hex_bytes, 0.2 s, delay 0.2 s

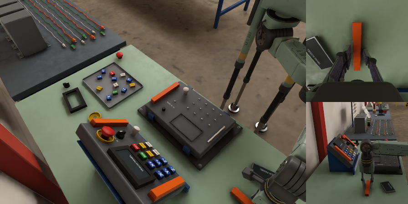R 287 681 146, 0 100 0, -75 0 -66, 34. Base. Camera 716, -3 77 63, 100 3 0

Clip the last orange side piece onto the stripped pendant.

7FC80281E7E77FE7FFFFF800800800
